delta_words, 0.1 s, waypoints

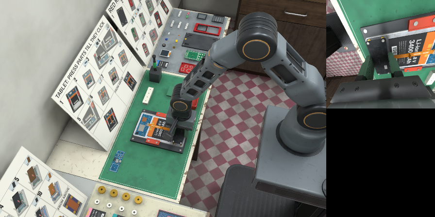R 51 1083 720, 0 100 0, -96 0 28, 37. Base. Camera 1121, -1 80 60, 100 1 0

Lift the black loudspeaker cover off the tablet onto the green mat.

R left 2 up 12 near 4 tipaway 0 close 6 B500500500
